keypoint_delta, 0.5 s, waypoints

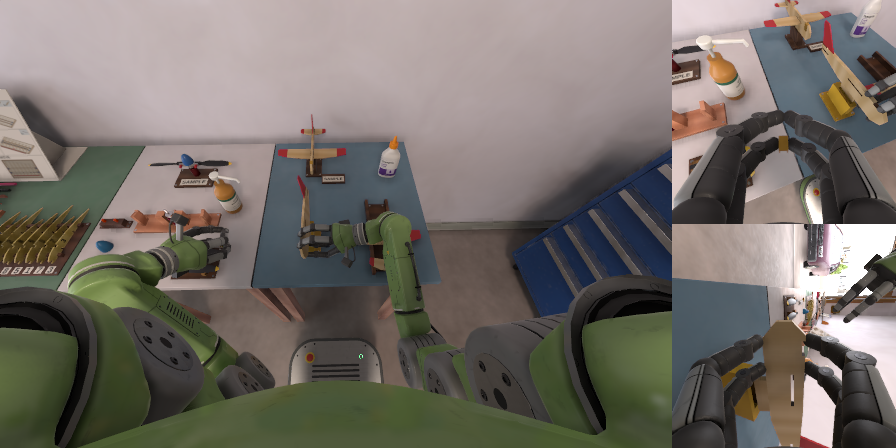R -87 607 307, -94 34 -2, -34 -94 1, 43, tips 18 -30 147, 18 30 146, -18 30 146, -18 -29 146. L -297 524 285, 24 67 70, 95 0 -33, 0, tips 18 6 146, 18 -7 146, -18 -12 147, -18 11 147. Base. Camera 715, 0 85 53, 100 0 0

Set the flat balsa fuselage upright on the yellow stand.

R499511500492480500504508500t500509498i500487497m500486497r500513497 L500500499504500498496500501t500499499i500503498m500508497r500492497 B500500500
